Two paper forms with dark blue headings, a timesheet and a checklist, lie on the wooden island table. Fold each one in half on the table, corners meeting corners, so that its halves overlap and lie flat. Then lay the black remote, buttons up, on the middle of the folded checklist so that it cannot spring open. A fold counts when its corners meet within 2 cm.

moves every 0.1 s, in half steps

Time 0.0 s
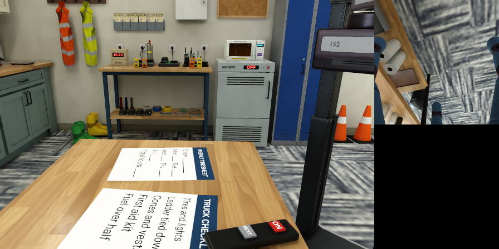C518 R629530344500600500569500427142t500418647i571541647m429541647e633469369

hold
R487500507500506500500
R469500520500514500500
R441500539501528498500
R416500555501540498500
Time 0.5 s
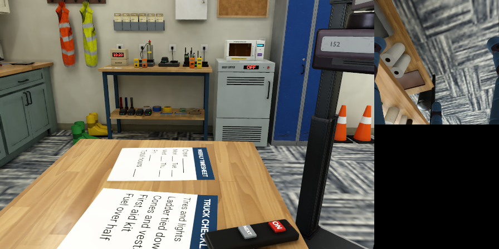C518 R623530348501600500561500420142t500418647i571541647m429541647e629469371

R397500566501550498500
R391500569501552498500
R390500571501554498500
R390500571501552498500
R390500571501554498500
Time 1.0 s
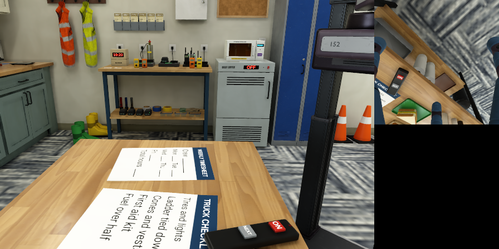C518 R599530364503600500525499403142t500418647i571541647m429541647e609469386

R390500571501552498500
R391500569503552499500
R391500569503552499500
R391500569503554499500
R390500571503554499500
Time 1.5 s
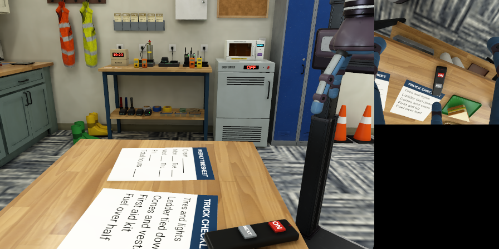C518 R575530380505600500484500401142t500418647i571541647m429541647e589469399

R390500571504552497500
R390500571504552497500
R390500571505552498500
R390500571504554500500
R390500571504552500500
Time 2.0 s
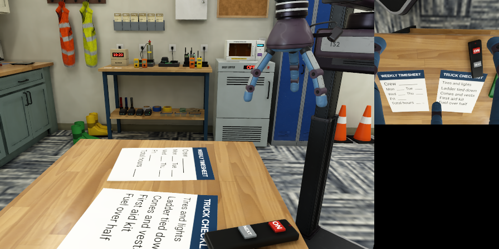C518 R551530396507600500446504416142t500418647i571541647m429541647e568469412

R391500569504552500500
R391500569505552498500
R391500569505554498500
R390500571504554497500
R390500571505552498500
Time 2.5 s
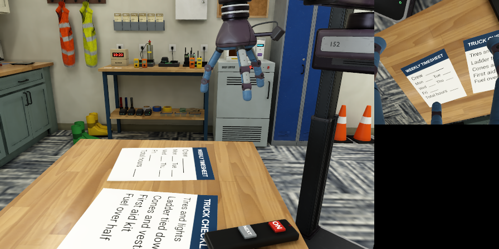C518 R527530412509600500417507445142t500418647i571541647m429541647e546469424

R390500571505552498500
R388500570505552498500
R390500571505552498500
R390500571505552498500
R404500562505546498500
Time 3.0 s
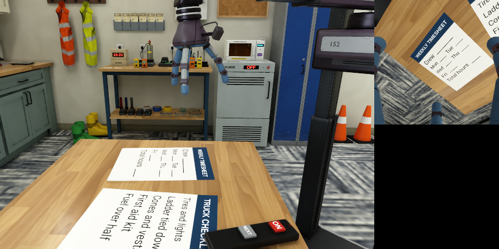C518 R503530428511599500402510482142t500418647i571541647m429541647e522469437

R422500549504538500500
R449500532504524500500
R474500516502512501500
hold
R500500500
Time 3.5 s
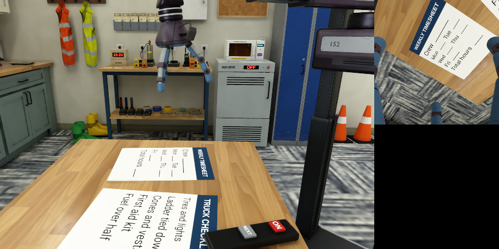C518 R494530434511599500401511497142t500418647i571541647m429541647e511469442

hold
hold
R500502500
R500510500e501510498
R500522500e501522498
R500534500e501534498
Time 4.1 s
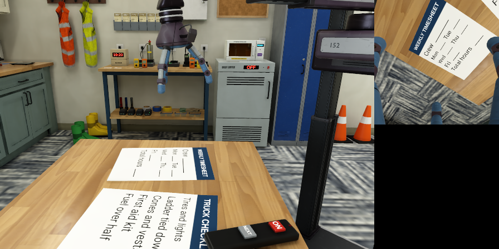C518 R494532434511599500401511497142t500418647i571541647m429541647e512470442

R500546500e501544498
R500556500e501550498
R500566500e503554499
R500570500e503554499
R500566500e501554498
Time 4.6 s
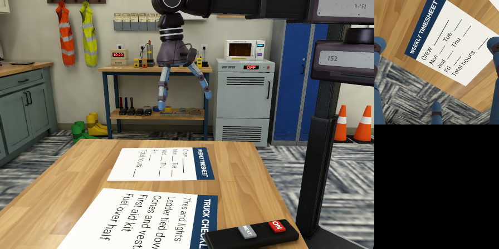C518 R494543434510599500401510497142t500418647i571541647m429541647e512482442

R500568500e501554498
R500566500e499554497
R500566500e501554498
R500566500e498554499
R500568500e501554498
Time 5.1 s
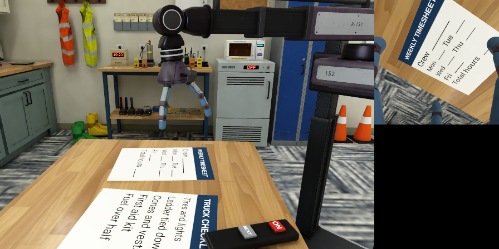C518 R494555434510600500401510497142t500418647i571541647m429541647e512494442

R500568500e501554498
R500566500e501554498
R500568500e501554498
R500566500e498554499
R500566500e498554499
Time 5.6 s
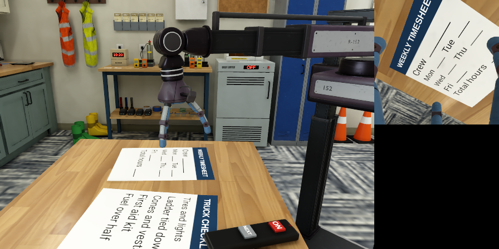C518 R494568434510600500401510497142t500418647i571541647m429541647e512507442

R500568500e500554500
R500566500e500554500
R498566499e498554499
R498564499e498554499
R500558500e498554499
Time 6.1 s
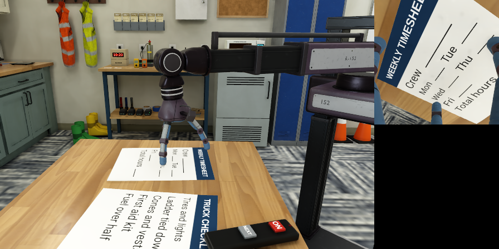C518 R494580434510599500401510497142t500418647i571541647m429541647e512519442

R500548500e498548499
R500532500e498532499
R500516500e498516499
R500504500
hold
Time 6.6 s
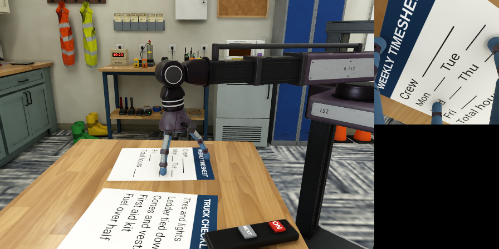C518 R495587434509600500400509497142t500418647i571542646m429541646e512526442

hold
R490502502500508496500
R481502506500518496500
R469502511500530496500
R459502517500538496500
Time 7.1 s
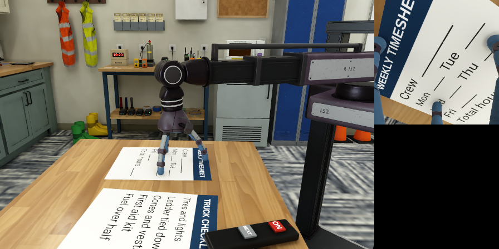C518 R493587434508600500400508505142t500418647i572539646m431541647e511526443

R454502519499544497500m498500500
R451502519499546497500i498503501m497500500
R451502519499548497500i497503501
R451502519497548496500i497504501
R450502521497548496500m496502498
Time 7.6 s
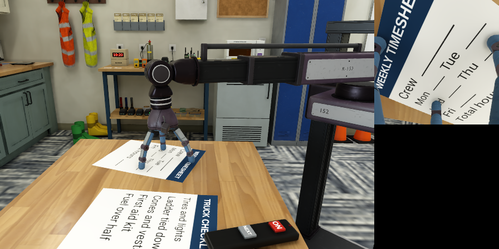C518 R483587438506600498407506537142t500418647i572539647m431539648e503526446

R450502521496546495500i497504500
R450502521496546495500m496503498
R451502519496546495500m496504498
R450502521496548498500
R450502521496548498500i499504500m498504499
